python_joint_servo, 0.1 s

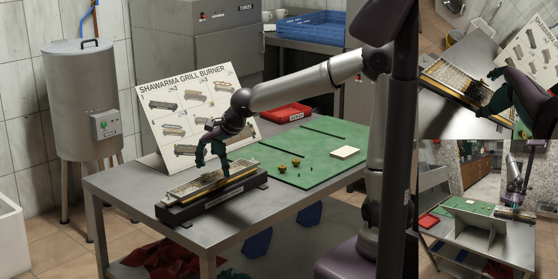R joints 27 13 54 104 -35 37 39, 521 163 102, 0 0 -100, 99 11 0, 87, tips 15 -4 125, 24 97 126, 6 98 125, -10 41 66, -22 39 59. Torso joints 478. Base. Camera -659 1035 751, 75 -55 -36, -60 -80 -5
arm.servo_j([0.464, 0.218, 0.944, 1.812, -0.607, 0.647, 0.688])
arm.gripper.move(0.087)
arm.move_thumb(0.015, -0.004, 0.125)
arm.move_index(0.024, 0.097, 0.126)
arm.move_middle(0.006, 0.098, 0.125)
arm.move_ring(-0.010, 0.041, 0.066)
arm.move_little(-0.022, 0.039, 0.059)
torso.move(0.478)
base.move(0.000, 0.000, 0.000)

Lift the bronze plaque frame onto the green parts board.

arm.servo_j([0.448, 0.229, 0.930, 1.825, -0.634, 0.630, 0.714])
arm.move_index(0.024, 0.098, 0.125)
arm.move_ring(-0.010, 0.041, 0.065)
arm.move_little(-0.021, 0.039, 0.059)
